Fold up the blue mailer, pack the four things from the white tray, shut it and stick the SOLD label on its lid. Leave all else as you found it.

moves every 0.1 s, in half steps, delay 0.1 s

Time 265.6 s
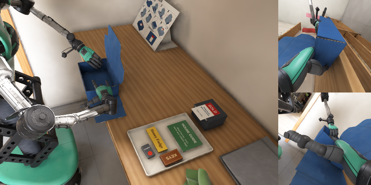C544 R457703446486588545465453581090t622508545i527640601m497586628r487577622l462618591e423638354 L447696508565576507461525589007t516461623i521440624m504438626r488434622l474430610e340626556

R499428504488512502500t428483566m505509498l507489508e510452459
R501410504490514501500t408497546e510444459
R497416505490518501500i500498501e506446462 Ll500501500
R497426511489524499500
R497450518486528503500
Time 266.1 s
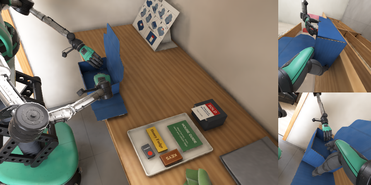C544 R457684447491593536478463590095t520491624i521606624m504597626r487597622l471604602e425626344 L448695509566575507462525589007t516462623i521440623m504439626r488435622l474431610e339627556

R497470522484532503500t498506500 Lt500491497m500504499
R494482525486534503500t500509502i500495502m500498500
R494486527486534503500t500501500i500498501m500499500l500499501
R494488527486534503500t500500499i500496501l500497502
R494488527486534503500t500499499i500496500m500501500 Ll500501499
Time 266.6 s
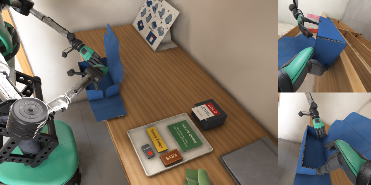C544 R456677453499597524507476597087t515497625i521603625m504596626r488597622l472604602e427619341 L448695509566575507462525589007t516462623i521440623m504439626r488435622l474431610e339627556

R494488527486534503500i500497500
R496488527485534501500i500501499l500499501 Lt499491497l501500500
R498490526485534501500i500504498
R499492528486536503500l501498501 Ll500499500
R499496528488536502500l501497502
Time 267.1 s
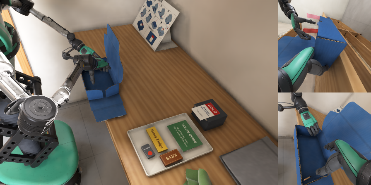C544 R455674459502599510538490592084t515497624i521595627m504596626r488597622l472600605e431622347 L448695508566575507462525589007t516462623i521440623m504439626r488435622l475430609e339627556

R499502528492536503500t500514502i500502500m500497500 Ll499499500
R497508530494536502500t500501500i500508498m500500499 Lt500491497l498499500
R497512530495536504500t500498499i500504498m500500499
R497514530495538504500t500493499i500501499m500502500
R499516530495536504500i500497499 Lm500505498
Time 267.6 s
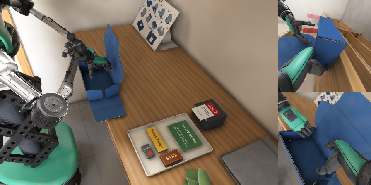C544 R454675467501600503568497574083t515499625i521600626m504596625r488597622l473597606e433632360 L448695508566575507462525589007t516462623i521440623m504439626r488435622l473429609e339627556

R499526528497534503500i500497500 Ll500501500
R497542524496530501500
R499568515496520501500e487524532
R500590506e483522512
R501588502e482520502
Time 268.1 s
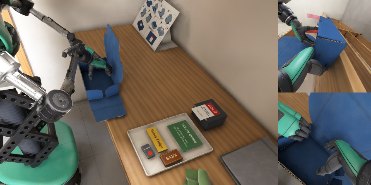C544 R454688473499600499584501554084t515497625i521596626m504597625r488597622l473597606e432640373 L448695508566575507462525589007t516462623i521440623m504439626r488435622l473430609e339627556

R500570500
R500550500
R500540500 Lr500501500
R497536497
hold
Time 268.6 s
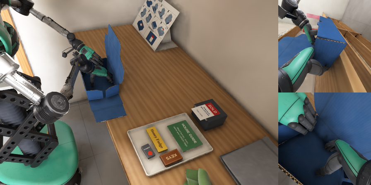C544 R455699474500600501584499554085t514495624i521596626m503593624r488597622l473597606e429644374 L448695508566575507462525589007t516462624i521440623m504439626r488435622l473430609e339627556

Rt501503501i501500500m501504502 Lr500502499
Rt502503500m501505502
Rt502504500m502506502 L501504496t499493497m500504498
L501502496t500497499m500501499r500501500
Rt502505501m502507503 L501496496t500501500m500499500r500499500l500499500
Ri500500499 L499482496496504501500t500501500i500498500r500498500l500498500
